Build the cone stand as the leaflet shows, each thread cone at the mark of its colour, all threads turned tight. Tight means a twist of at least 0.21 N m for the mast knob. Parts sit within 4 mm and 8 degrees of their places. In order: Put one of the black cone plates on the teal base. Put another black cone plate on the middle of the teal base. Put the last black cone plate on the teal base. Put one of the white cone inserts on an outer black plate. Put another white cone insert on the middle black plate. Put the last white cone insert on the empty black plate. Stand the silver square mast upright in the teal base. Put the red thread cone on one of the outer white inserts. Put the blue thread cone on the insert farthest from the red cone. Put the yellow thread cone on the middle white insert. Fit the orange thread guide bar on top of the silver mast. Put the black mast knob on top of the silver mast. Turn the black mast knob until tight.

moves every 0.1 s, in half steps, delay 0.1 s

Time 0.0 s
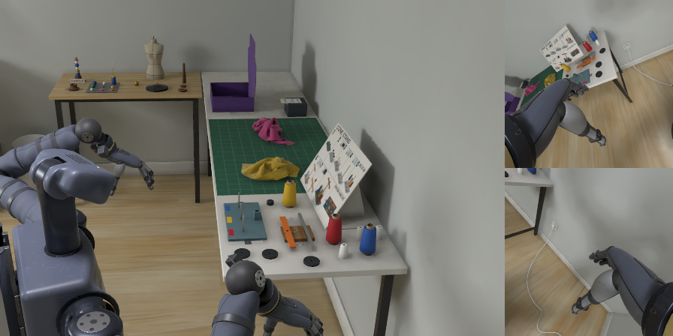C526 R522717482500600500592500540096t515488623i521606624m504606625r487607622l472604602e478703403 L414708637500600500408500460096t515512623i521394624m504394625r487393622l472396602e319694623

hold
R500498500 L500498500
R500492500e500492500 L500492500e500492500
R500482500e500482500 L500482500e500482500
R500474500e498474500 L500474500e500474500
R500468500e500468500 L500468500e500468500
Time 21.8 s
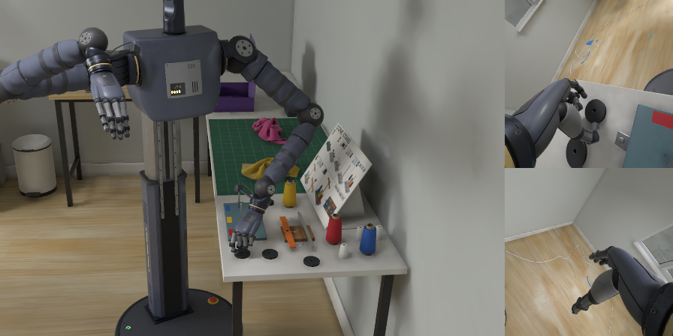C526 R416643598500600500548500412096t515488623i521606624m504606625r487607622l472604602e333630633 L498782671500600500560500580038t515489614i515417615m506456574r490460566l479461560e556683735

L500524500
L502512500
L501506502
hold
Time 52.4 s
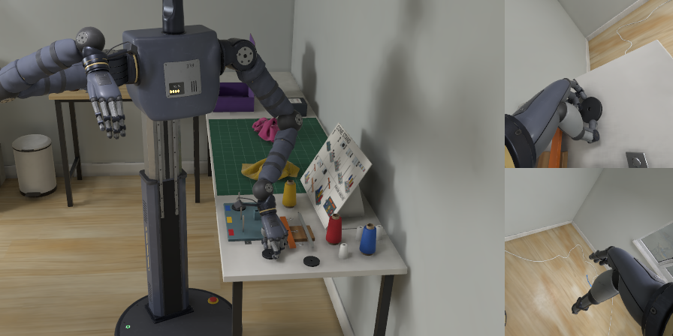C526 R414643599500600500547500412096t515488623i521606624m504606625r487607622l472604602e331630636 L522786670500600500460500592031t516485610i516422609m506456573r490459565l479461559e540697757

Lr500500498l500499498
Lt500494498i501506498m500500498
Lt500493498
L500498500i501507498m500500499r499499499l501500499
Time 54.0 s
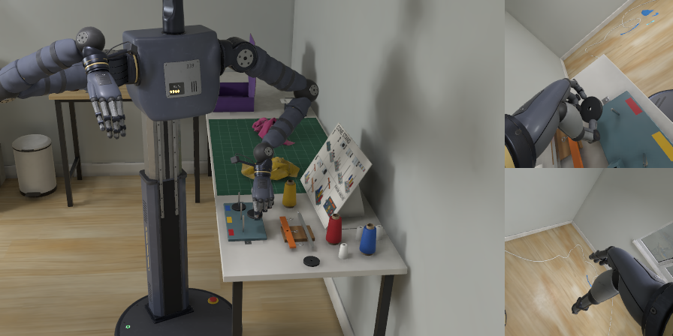C526 R414643599500600500547500412096t515488623i521606624m504606625r487607622l472604602e331630636 L506762704490599503501498600031t516485609i516422608m506456565r490458558l478459553e556669780

L458490592496526493500
L460504583497526487500t501482495i502516494m500500499r500499499l500500499
L471516559497522487500
L483522533498514491500
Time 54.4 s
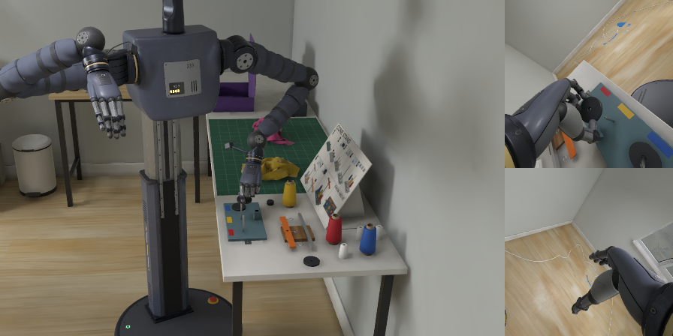C526 R414643599500600500547500412096t515488623i521606624m504606625r487607622l472604602e331630636 L498760721496600501518500598031t516485609i516422608m506455564r490458557l478459552e555664786

L495516513
L499506504500502500500i503517494m500500499r500500499l501499499
hold
hold
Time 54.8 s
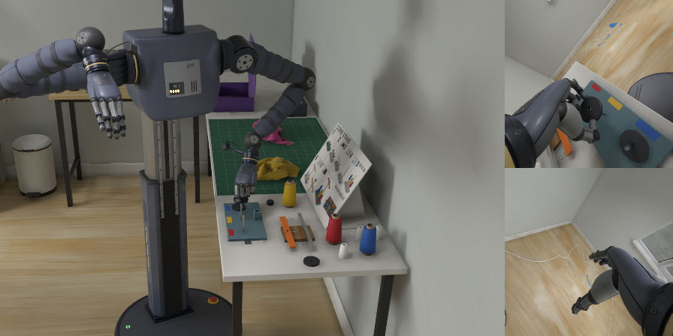C526 R414643599500600500547500412096t515488623i521606624m504606625r487607622l472604602e331630636 L496764726500600500525500597031t516485609i516422608m506455564r490457556l478459551e553665787

L501506496502500500500
L502514492503500503500
L501518494
L502520499
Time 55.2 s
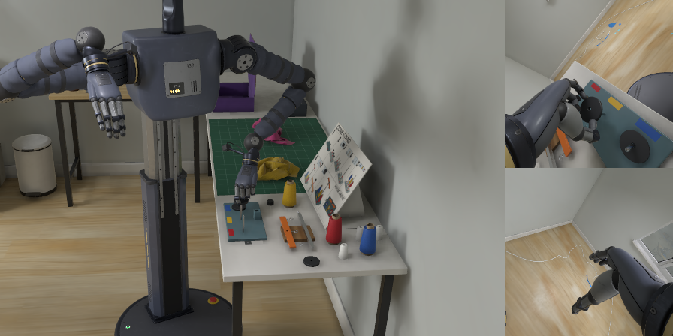C526 R414643599500600500547500412096t515488623i521606624m504606625r487607622l472604602e331630636 L496765725499600501525500597031t516485609i516422608m506455563r490457556l478458551e553667786

L502526500
L500534500
L500542500
L500548500
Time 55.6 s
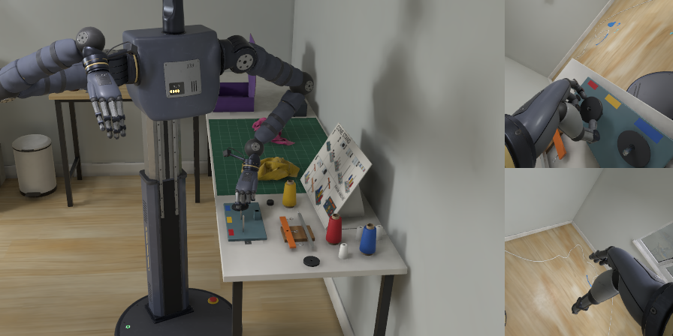C526 R414643599500600500547500412096t515488623i521606624m504606625r487607622l472604602e331630636 L496771725498600501525499597031t516485609i516422608m506455563r490457556l478458551e551670786

L500546500
L500540500
L500530500
L500520500e493512494
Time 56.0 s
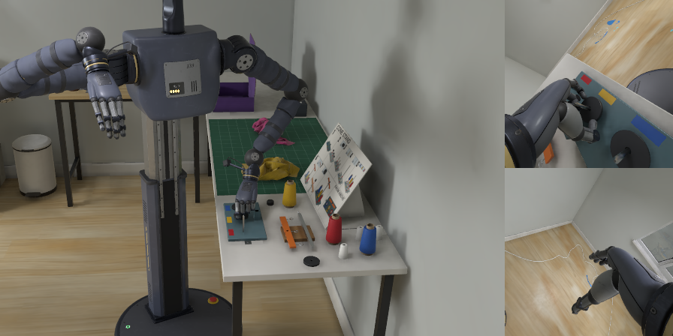C526 R414643599500600500547500412096t515488623i521606624m504606625r487607622l472604602e331630636 L496781725498600501525499597031t516485609i516422608m506455563r490457556l478458551e546677786

hold
L500502500
hold
hold
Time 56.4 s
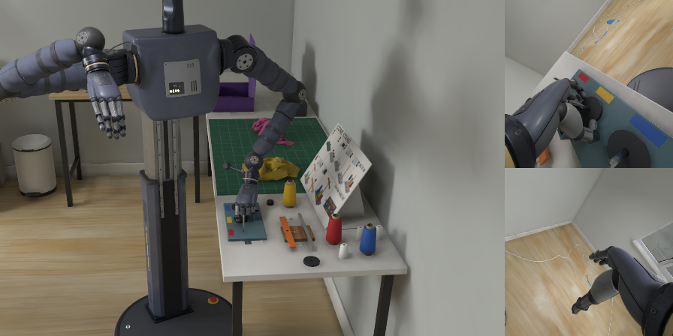C526 R414643599500600500547500412096t515488623i521606624m504606625r487607622l472604602e331629636 L496784725498600501525499597031t516485609i516422608m506455563r490457556l478458551e546678786

Lt500491498i501509498
L500500500t501500500i500501500
L500496500t500502502i500499502
L500492500t499502504i499497505
L500482500t499503505i499495507m500500501r500500501l500500501
L500468500t499503503m500501505r500500503l500502504
L500446500i500498502m500500506r500501503l500501503
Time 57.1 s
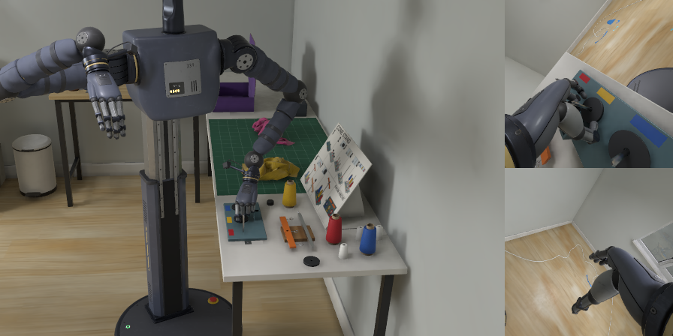C526 R414643599500600500547500412096t515488623i521606624m504606625r487607622l472604602e331629636 L496782725498600501525499597036t515488613i515419613m506455563r490457556l478458551e547677786

L503430497500498500500m500500506r500502506l501502505
L520432480500490500500m500500506r500501504l500500503
L537446460500482500500r500500504l500500503
L555472440500476500500m500500503r500500502l500500502
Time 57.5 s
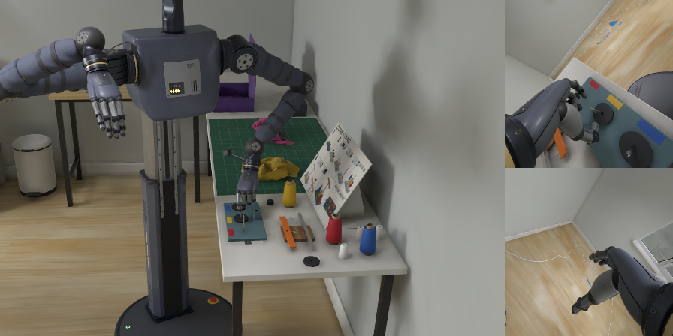C526 R414643599500600500547500412096t515488623i521606624m504606625r487607622l472604602e331629636 L499767722498600501520499598038t515490614i515417615m506456572r490459562l478460557e554667785

L566496428500470500500r500500502
L571506425500468498500
L569508425499470498500r500501502l500500501e508520469
L569508425498474500500
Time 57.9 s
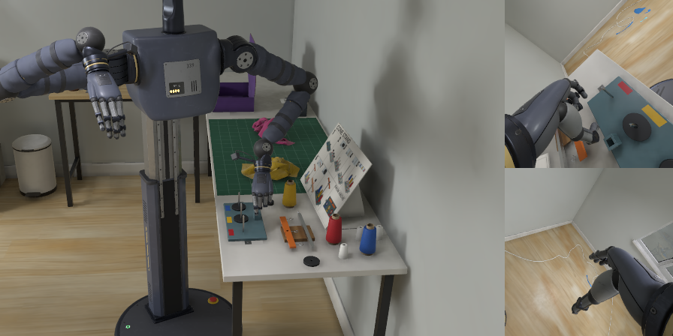C526 R414643599500600500547500412096t515488623i521606624m504606625r487607622l472604602e331629636 L512765708499600501500499600038t515490614i515417615m506456574r490459565l478460558e555669782

L569508425500476500500l501501501
L571506425500476498500
L571506425499476498500
L569508425498476500500
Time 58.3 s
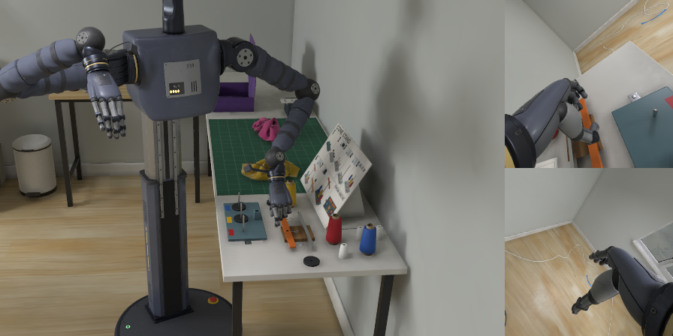C526 R414643599500600500547500412096t515488623i521606624m504606625r487607622l472604602e331630636 L528767692499600501481499598038t515490614i515417615m506456574r490460566l479461559e557673774

L569508425500476500500
L569506425500476498500
L568508427499474498500e497524446
L565514432499474498500
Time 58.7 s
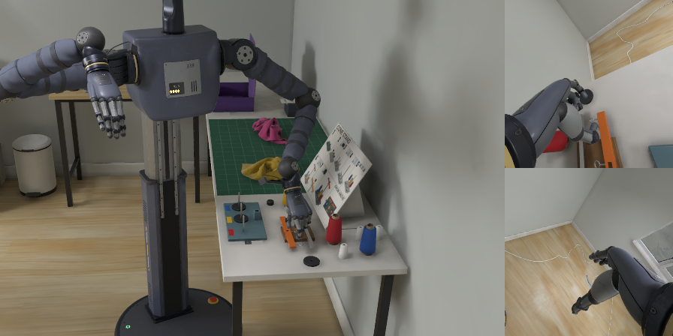C526 R414643599500600500547500412096t515488623i521606624m504606625r487607622l472604602e331630636 L543769675499600500463499593038t515490614i515417615m506456574r490460566l479461560e556679764

L557520438500476498500
L538526458500482500500
L520526480498488500500
L508516494
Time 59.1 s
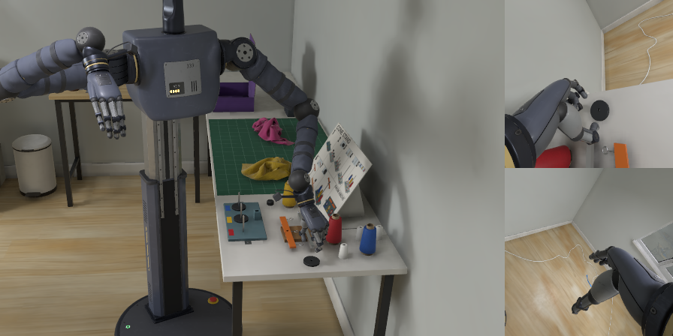C526 R414643599500600500547500412096t515488623i521606624m504606625r487607622l472604602e331630636 L555773662499600500447499585038t515490614i515417615m506456574r490460566l479461560e554685752

hold
hold
hold
L500514498
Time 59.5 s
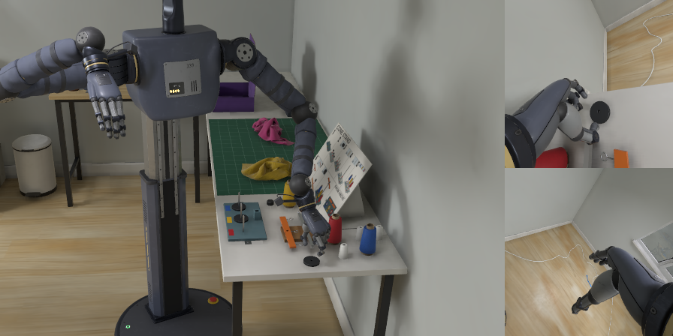C526 R414643599500600500547500412096t515488623i521606624m504606625r487607622l472604602e331630636 L556775661500600499445500584038t515490614i515417615m506456574r490460566l479461560e553687751

L501530496
L499540498
L498542500
L500536500
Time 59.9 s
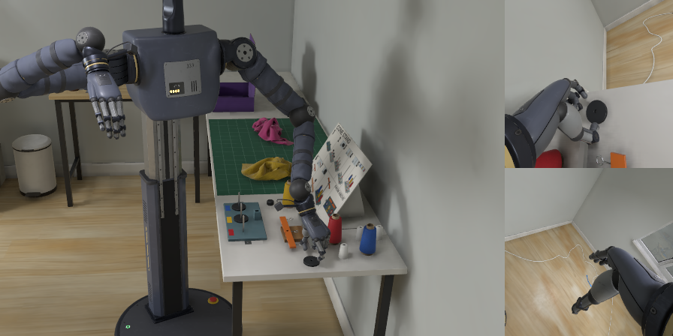C526 R414643599500600500547500412096t515488623i521606624m504606625r487607622l472604602e331630636 L556782660500600499446500584038t515490614i515417615m506456574r490460566l479461560e549691749

L500526500
hold
L500504502
hold
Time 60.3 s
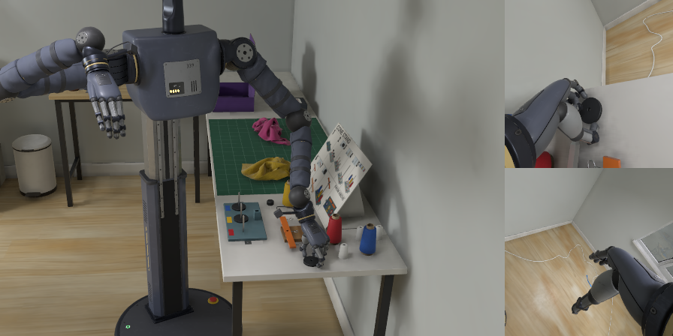C526 R414643599500600500547500412096t515488623i521606624m504606625r487607622l472604602e331629636 L556786660500600499446501584038t515490614i515417615m506456574r490460566l479461560e547693748

hold
Lt501495493i501505492
hold
L500500500t501496495i501504495
Lt500499503i500502502
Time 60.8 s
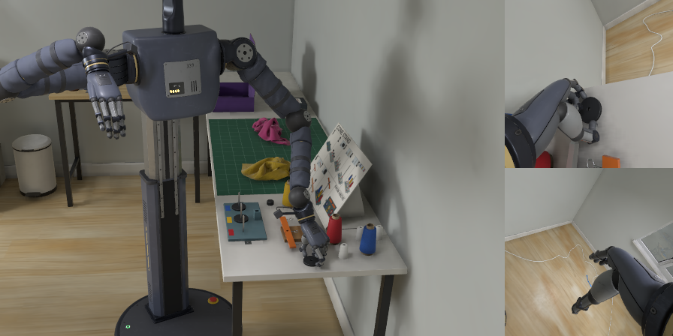C526 R414643599500600500547500412096t515488623i521606624m504606625r487607622l472604602e331630636 L556787660500600499446500584032t516485608i516421608m506456574r490460566l479461560e547693747

Lt500498503i500504502m500500498r500500498l500500499
Lt500495499i500505498m500500497r500500497l500500498
Lt500496498
Lm500500498r500499498l500499498
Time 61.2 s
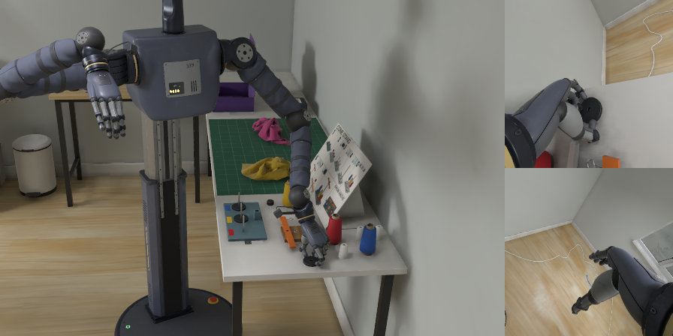C526 R414643599500600500547500412096t515488623i521606624m504606625r487607622l472604602e331630636 L556786660500600499446500584031t516485610i516422610m506456572r490460564l479461558e547693748

Lt500495498i501505498
Lt500493498m500500498r500499498l500499498
hold
Lt500492498i501507498
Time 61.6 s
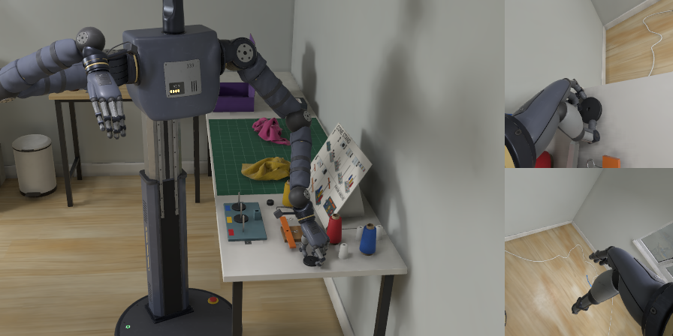C526 R414643599500600500547500412096t515488623i521606624m504606625r487607622l472604602e331630636 L556787660500600499446500584031t516485608i516422608m506456570r490459562l479460556e547693748

hold
Lt500491499i501509498m500500499r499500499l500500499
hold
L500492500t500490498i501510497m500500498r500499498
L500478500
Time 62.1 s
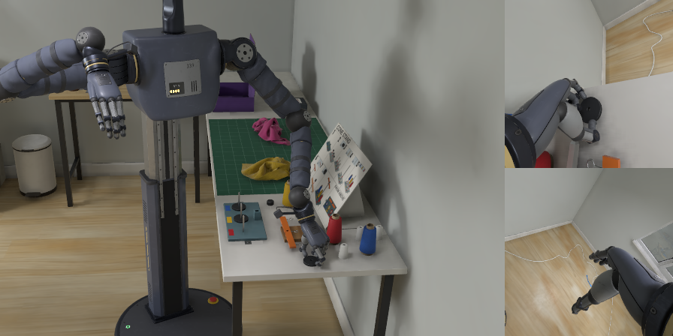C526 R414643599500600500547500412096t515488623i521606624m504606625r487607622l472604602e331630636 L556787660500600499446500584031t516485609i516422608m506456568r490459561l478460555e547693748

L489470510t501488497i502511497m500500498l501500499
L467468523500502500500e513484528
L449470539500504500500t500487497i502512496r500500499l500499499
L433472551500504500500
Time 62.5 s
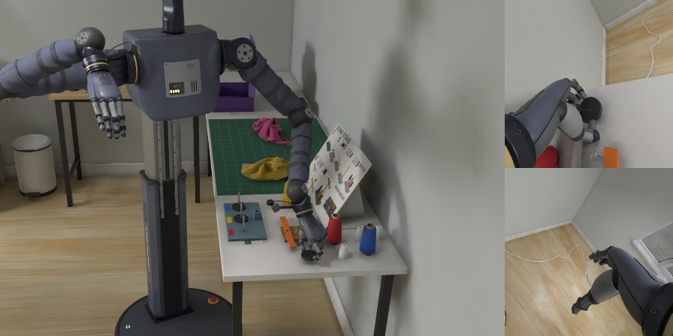C526 R414643599500600500547500412096t515488623i521606624m504606625r487607622l472604602e331630636 L553781662500600499446500584031t516485608i516422608m506456566r490458559l479460554e549690752

L425474557502504500500t500485497i501514496m500500499r499499498l500500499
L424472557500506500500
L424472555500506500500t501484496i502515495m500499498l500500499e497490543
L424474555502504500500e496490538
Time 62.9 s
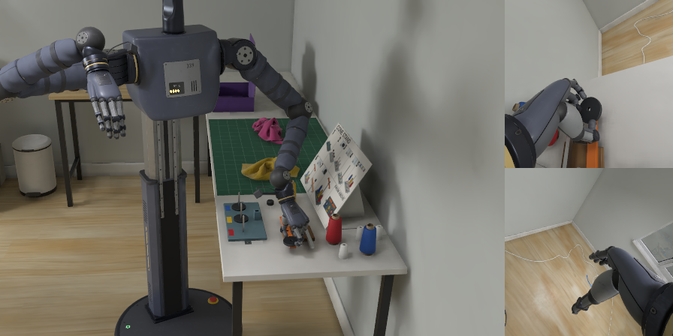C526 R414643599500600500547500412096t515488623i521606624m504606625r487607622l472604602e331629636 L537774674500600499449501586031t516485609i516422608m506456565r490457558l478459553e549688763

L425474557502504500500t501483495i503516495r500500499l500499499e493492537
L424474557500506500500e488494538
L424474557500506500500e487496536
L424474557500504500500e483498533
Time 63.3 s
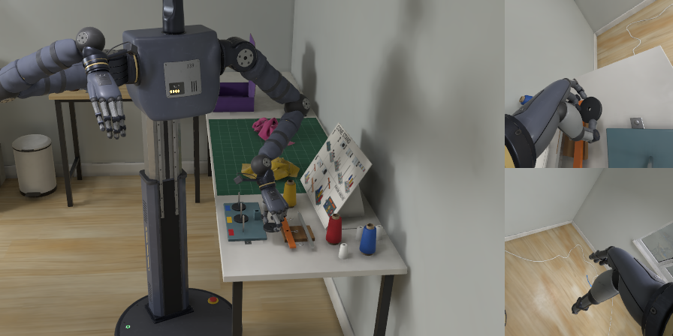C526 R414643599500600500547500412096t515488623i521606624m504606625r487607622l472604602e331630636 L520768687500600500452501588031t516484609i517421608m506455564r490457557l478458552e547686772

L426476555500504500500
L429480552501506502500
L444490541
L462504527500504500500
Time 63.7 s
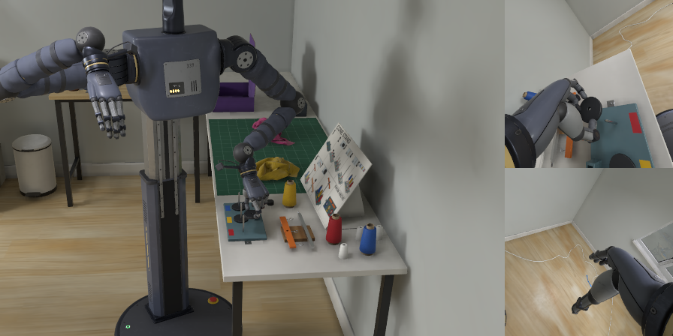C526 R414643599500600500547500412096t515488623i521606624m504606625r487607622l472604602e331629636 L504763699500600500455500590031t516484609i517421608m506455564r490457557l478458552e543686779

L480510515
hold
hold
L500500500
